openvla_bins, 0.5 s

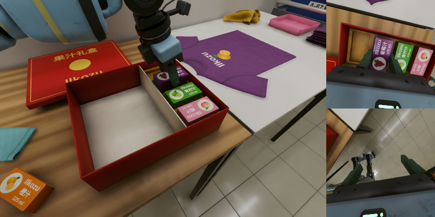R 365 -5 134, 0 66 75, 100 4 -3, 110. L 18 -90 409, 27 53 81, 47 66 -59, 46. Base. Head 3 49. Camera 338, 0 -66 -75

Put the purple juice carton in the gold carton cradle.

128 128 128 128 128 128 255 128 133 134 128 128 128 98 128 128 128 128 128
